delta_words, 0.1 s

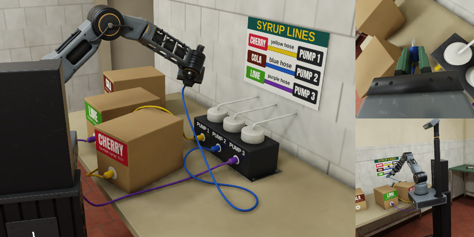R 45 464 1491, -6 58 82, 98 18 -6, 20. Base. Camera 751, 0 39 92, 100 0 0

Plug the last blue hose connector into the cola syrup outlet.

R left 31 down 8 away 62 tipnear 1 cw 7 tipleft 2 close 20 B500500500
